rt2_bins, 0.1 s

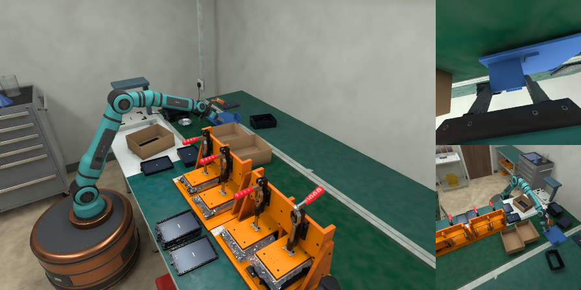R 1081 100 69, 79 0 -62, 0 100 0, 66. Base. Camera 168 -1445 967, 42 73 -54, 86 -51 -1

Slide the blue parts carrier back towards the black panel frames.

0 138 129 128 127 125 128 126 128 128 128
